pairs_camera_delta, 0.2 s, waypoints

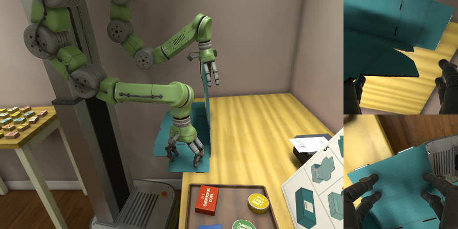R 51 163 794, 11 89 45, -88 -12 45, 75, tips 18 -45 146, 18 46 147, -18 45 147, -18 -45 147. L 185 -172 1048, 20 89 42, -8 -41 91, 126, tips 19 74 147, 18 -74 146, -18 -74 147, -18 74 147. Base. Camera 521, -10 -89 -44

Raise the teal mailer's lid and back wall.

R: position x=-1 y=+8 z=+3 rotation rx=-0.1 ry=-0.1 rz=+0.3 grip=-3 thumb thumb_x=+1 thumb_y=+1 thumb_z=+1 index index_x=+0 index_y=-3 index_z=+1 middle middle_x=+0 middle_y=+1 middle_z=+0 ring ring_x=+0 ring_y=-6 ring_z=+1 | L: position x=-36 y=+66 z=+14 rotation rx=+1.5 ry=+1.6 rz=+4.9 thumb thumb_x=+0 thumb_y=+0 thumb_z=+0 index index_x=+0 index_y=+1 index_z=+1 | base forward=+0 left=+0 turn_left=+0.0
